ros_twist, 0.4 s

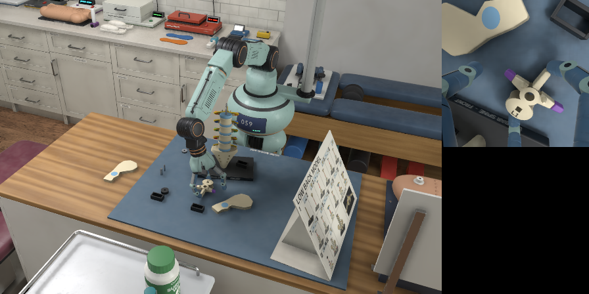R 639 11 41, -1 31 -95, 2 -95 -31, 93, tips 0 -55 147, 48 25 146, -48 26 146. Base. Camera 1756 451 1054, -77 -28 -57, -36 93 3

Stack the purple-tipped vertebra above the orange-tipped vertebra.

twist: {linear: {x: 0.000, y: 0.000, z: 0.012}, angular: {x: 0.00, y: 0.00, z: 0.00}}
gripper: {position: 0.077}
thumb: {thumb_x: 0.000, thumb_y: 0.000, thumb_z: 0.000}
index: {index_x: 0.000, index_y: 0.000, index_z: 0.000}
middle: {middle_x: 0.000, middle_y: 0.000, middle_z: 0.000}
cmd_vel: {linear: {x: 0.000, y: 0.000}, angular: {z: 0.000}}
